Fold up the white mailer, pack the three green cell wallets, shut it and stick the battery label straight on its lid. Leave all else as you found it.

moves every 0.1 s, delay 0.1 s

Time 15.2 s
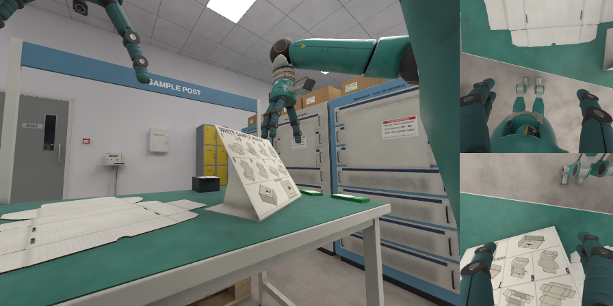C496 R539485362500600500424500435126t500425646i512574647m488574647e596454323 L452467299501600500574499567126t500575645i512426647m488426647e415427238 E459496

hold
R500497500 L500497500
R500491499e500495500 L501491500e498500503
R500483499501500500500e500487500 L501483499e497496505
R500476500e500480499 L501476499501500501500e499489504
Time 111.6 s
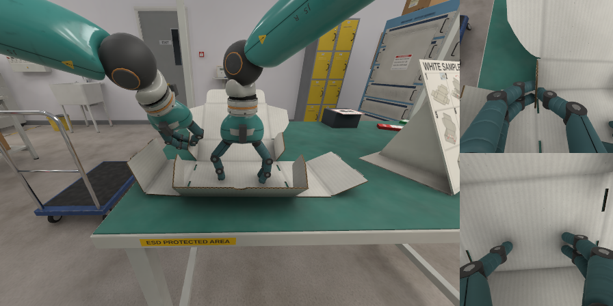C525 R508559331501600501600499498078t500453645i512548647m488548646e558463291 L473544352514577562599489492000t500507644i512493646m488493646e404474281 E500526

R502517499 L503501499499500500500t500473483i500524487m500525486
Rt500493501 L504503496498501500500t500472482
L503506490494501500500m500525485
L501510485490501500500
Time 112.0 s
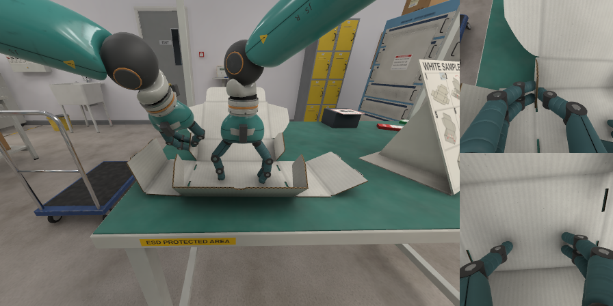C525 R508559332501600501600499498078t500453646i512548647m488548646e558463291 L474544351514578561599489491000t500507644i512493645m488493646e404474281 E500526

Rt500492501 L500513484488501500500i500523488e502494501
L500514487489500500500
Ri500501500 L500513491492500500500
R503517498 L500512494494500501500
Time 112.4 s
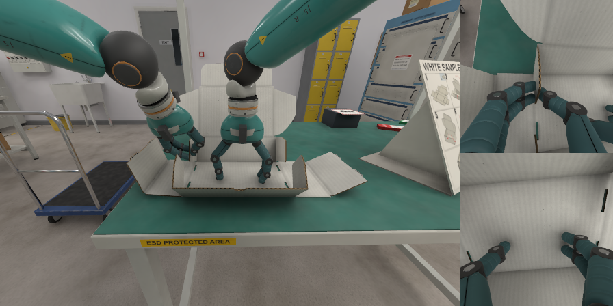C525 R507559332501600501600499497083t500447646i512548646m488548646e558463291 L474549344514585550599488493000t500507645i512494644m488494646e405473282 E500526

Rm500500501 L499508497
Rt500501500 Li500520490m500524486
Rt500502500
Rt500503500
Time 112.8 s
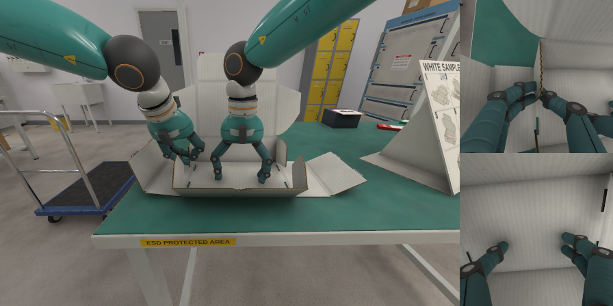C525 R507559332501600501600499497085t500446646i512548646m488548646e557463291 L474550343513587548599488493000t500507645i512495644m488494646e405474282 E500526

Rt500504501
R503517498t500505501i500501501 L500506501
Rt500506501 L500508501
Rt500507501 L500509501
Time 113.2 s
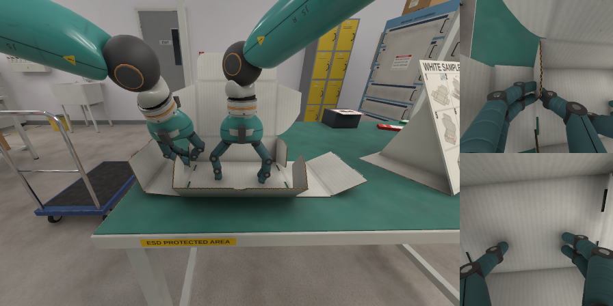C525 R507559332502600501600498497085t500446645i512548647m488548646e557464291 L474550343513587548599488493000t500507645i512494644m488493646e406474282 E500526

hold
R504518498t500508502 L499508501498501500500t500471481i500519491m500525485
Rt500507501i500498500m500498500
Rt500510501i500495500m500495500
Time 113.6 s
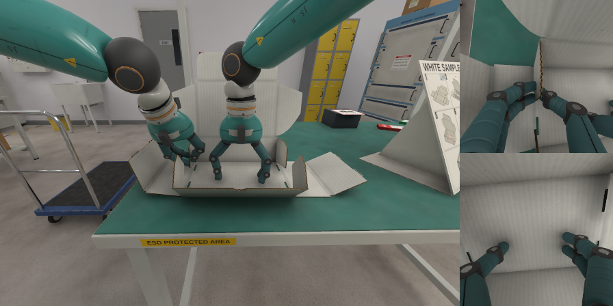C525 R507559332502600501600498497085t500447645i512549647m488549647e557464291 L474551343514587548599488493000t500507645i512494644m488493646e405474282 E500526

Rt500513500i500492500m500492500
Rm500491500
Rm500492500 L499508501499500500500
Rt500512501 L499509500500500500500
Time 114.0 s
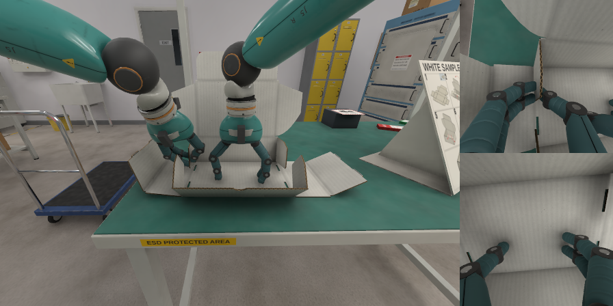C525 R507559332502600501600498497083t500447644i512549646m488547646e557464291 L474551343514586549599488493000t500507645i512494644m488493646e405474282 E500526

R505518498t500510501i500494500m500496501 L499511499501500500500
Rt500508501i500496500m500498501 L499513498502501500500i500519493
Rt500507501m500499501 L499515498502501500500
Rt500506501i500498501 L499515498502500500500
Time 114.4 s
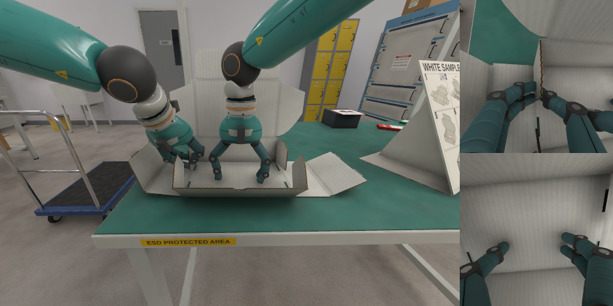C525 R507559332502600501600498497082t500447644i512547646m488547646e557464291 L474553342515583554599488491000t500507645i512494644m488493646e404477281 E500526

R505519498i500499500 L499513499
Rt500505501m500500501 L499512500
hold
Li500518493m500526484
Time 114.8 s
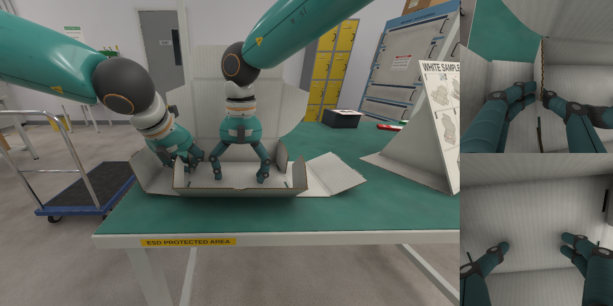C525 R507559332502600501600498497082t500447644i512547646m488547646e557464291 L474555341515582556599488491000t500507645i512494644m488493646e403479280 E500526

hold
hold
Rt500504501i500500501 L499508502492500501500
Rm500501500 L499508502486500501500
L499508503484500501500
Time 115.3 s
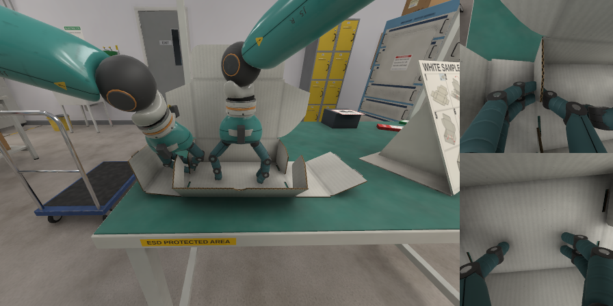C525 R507559332502600501600498497082t500447644i512547646m488547646e556464291 L474555341514586549599488492000t500507645i512494644m488493646e405477281 E500526

L499509503484500501500
L499509503484500501500
Rm500501501 L499510502486500500500
L499510502490500500500
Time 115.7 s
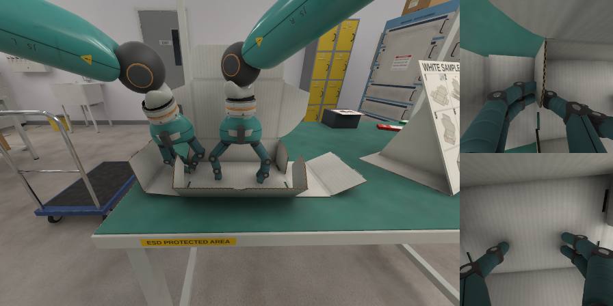C525 R507559332502600501600498497082t500447644i512547646m488547646e556464291 L474555341514594532599486495000t500507645i512494644m488493646e409475283 E500526

hold
hold
Lt500470480i500517494m500527483
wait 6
R505506497t500513501i500493500m500494500
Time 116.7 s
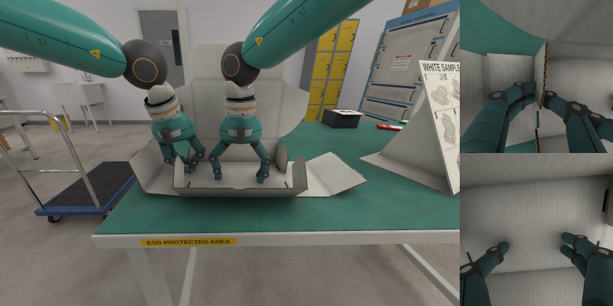C525 R507559332502600501600498497082t500447644i512547646m488547646e556464291 L474555341515594529599486495000t500507645i512494644m488493646e409475284 E500526

R506492497498500497500t500526499i500484499m500484499
R506472496499499499500t500539494i500475497m500475497 Li500522489m500524487
R506454497501499504500t500537489i500472494m500472494
R514453493503499512500t500497502i500500501m500500501
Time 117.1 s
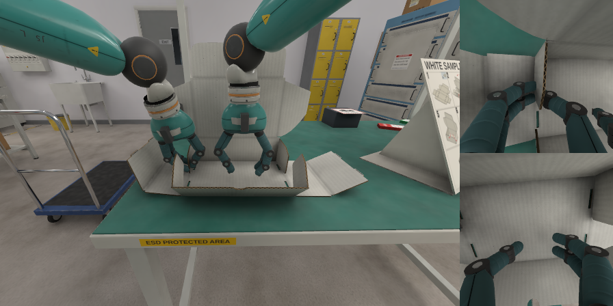C526 R509547330501600501600499498024t500483640i512524644m488524644e562454290 L474554341514595529599486495000t500507645i512494644m488493646e409474283 E500526

R513473493502499512500t500491506i500501503m500502503
R507493497
Rt500497502i500499501 L498511500
L498511500
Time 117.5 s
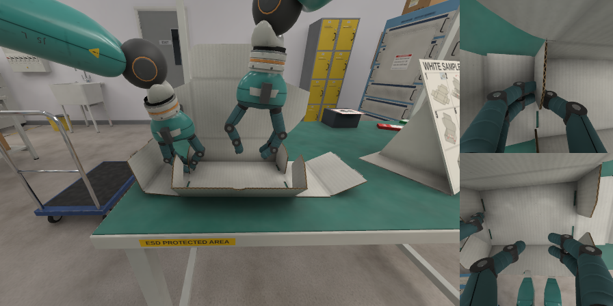C526 R512540328490599503600510499035t500473646i512526647m488526647e573449287 L474554341514595529599486495000t500507645i512494644m488493646e409474283 E500526

R500499500500500501500
R504490498502500505500
R508481496504500511500
R517477493504499519500
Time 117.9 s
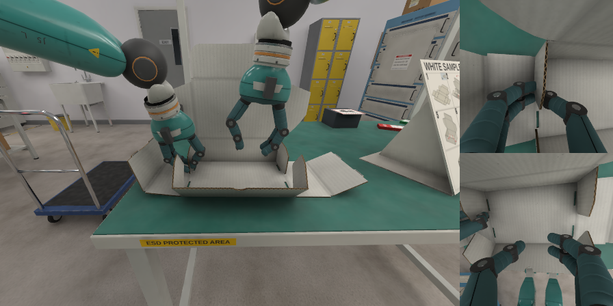C526 R514535327483598507598517499035t500473646i512526647m488526647e581446285 L474554341515595529599486495000t500507645i512494644m488493646e409474283 E500526

R525478489504498527500
R529486488504497531500
R528494490503497531500
R523499494501497526500
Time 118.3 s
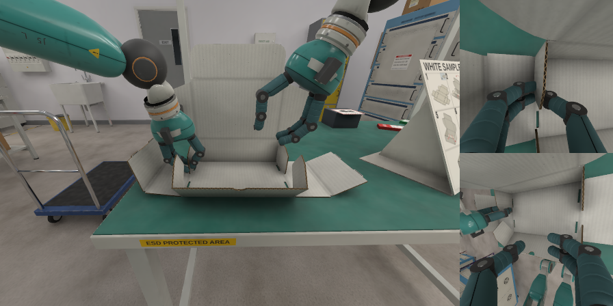C525 R523527322444582511583556505035t500473646i512526647m488526647e611453271 L474555341514595529599486495000t500507645i512494644m488493646e409474283 E500526

R518501496501497521500
R510502498501498513500
R504502500
hold
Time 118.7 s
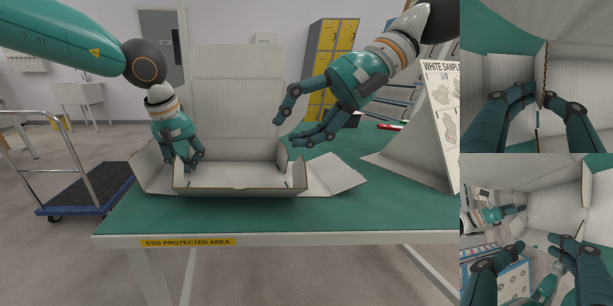C526 R528527321428569510570571508035t500473646i512526647m488526647e620462264 L474554341514595529599486495000t500507645i512494644m488493646e409474283 E500526

hold
hold
hold
R501503502 Li500521490m500525485
R501504502
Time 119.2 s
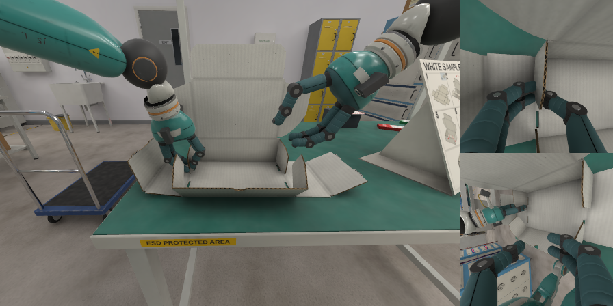C526 R528527321428569510570571507035t500473646i512526647m488526647e620462264 L474555341515595529599486495000t500507645i512494644m488493646e409474283 E500526

R501503502
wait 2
L498510500
R500503501
R500508501
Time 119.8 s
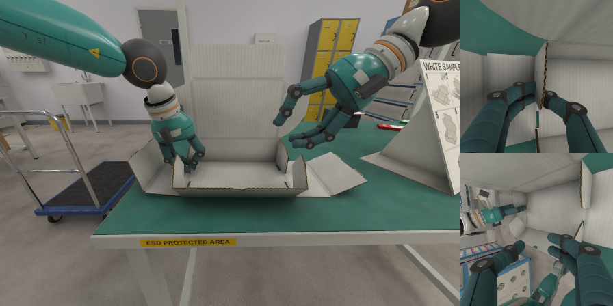C526 R528527321428569510570571507035t500473646i512526647m488526647e620463264 L474555341515595529599486495000t500507645i512494644m488493646e409474283 E500526

R500513501
R500515501
R499514501
R499510502
